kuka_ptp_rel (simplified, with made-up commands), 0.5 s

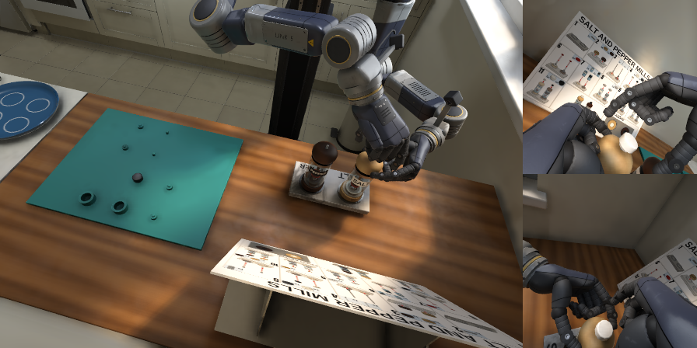R joints -12 71 -62 60 60 -62 16, 506 229 1043, -14 15 -98, 63 78 3, 54, tips 15 0 124, 15 94 126, 7 44 74, -10 41 66, -21 39 59. L joints 58 10 -24 88 82 -73 3, 504 236 1003, 25 -95 -21, -97 -25 0, 35, tips 15 -12 124, 15 -81 125, 6 -43 74, -10 -40 66, -21 -39 59. Torso joints 653. Base. Camera 928 48 1463, -57 -8 -82, -24 97 7

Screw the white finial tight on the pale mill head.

R: PTP_REL {A1 0.27, A2 -0.84, A3 -6.52, A4 12.28, A5 -21.80, A6 -4.60, A7 32.03}
R: GRIP(54.6)
L: PTP_REL {A1 0.00, A2 0.10, A3 0.00, A4 0.22, A5 -0.05, A6 -0.04, A7 0.33}
L: GRIP(18.7)
L: SET_thumb({thumb_x 1.9, thumb_y -25.7, thumb_z -5.2})
L: SET_index({index_x 3.0, index_y 25.9, index_z -6.2})
L: SET_middle({middle_x 0.0, middle_y -0.3, middle_z -4.9})
L: SET_ring({ring_x 0.4, ring_y 0.1, ring_z -4.9})
L: SET_little({little_x 0.3, little_y -0.9, little_z -4.0})
SET_torso({t1 -1.7})
